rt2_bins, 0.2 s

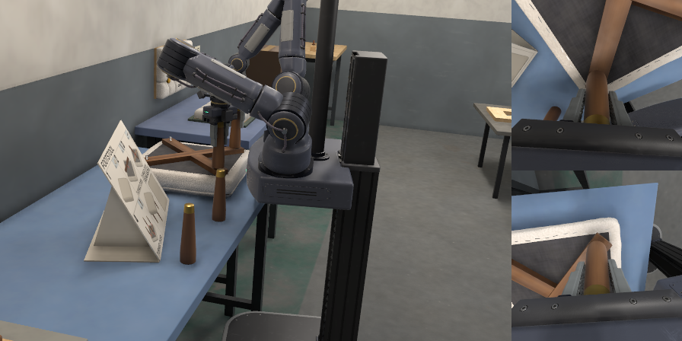R 252 -338 184, 0 0 -100, -99 17 0, 34. L 284 -90 183, 0 0 -100, -67 -74 0, 34. Base. Camera 70 1793 734, 4 -95 -32, -100 -7 6

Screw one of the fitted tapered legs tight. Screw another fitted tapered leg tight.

0 128 128 128 127 128 48 213 128 128 128 128 128 52 213 128 128 128
